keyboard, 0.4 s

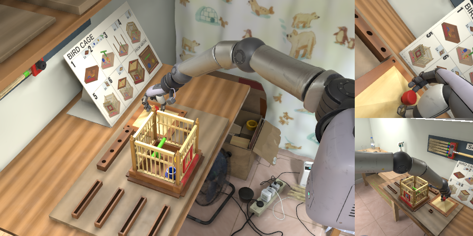R -74 950 1098, 1 100 0, -92 1 40, 36, tips 12 15 105, 20 64 105, 6 64 105, -8 34 55. Base. Camera 1019, 0 67 74, 100 0 0

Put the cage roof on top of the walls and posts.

> f1 x10 thumb 0 6 0 index 0 -5 0 middle 0 -5 0
